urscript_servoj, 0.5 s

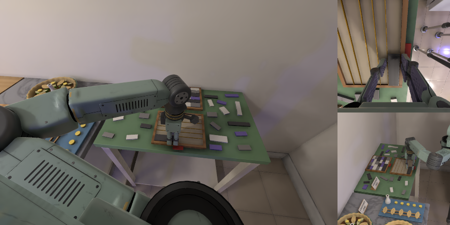R joints -96 108 81 139 72 82 31, 509 120 835, 0 0 -100, -96 -26 0, 37. Torso joints 585. Base. Head 22 48. Camera 229 29 1313, 62 25 -74, 37 -93 0
servoj([-1.6702, 1.8876, 1.4183, 2.4333, 1.2529, 1.4294, 0.5404])
rq_move(175)
set_torso([0.585])
set_base([0.000, 0.000, 0.0000])
set_head([0.3770, 0.8382])

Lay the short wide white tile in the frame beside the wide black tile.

servoj([-1.4661, 1.9080, 1.4062, 2.3105, 1.2174, 1.4615, 0.6370])
rq_move(160)
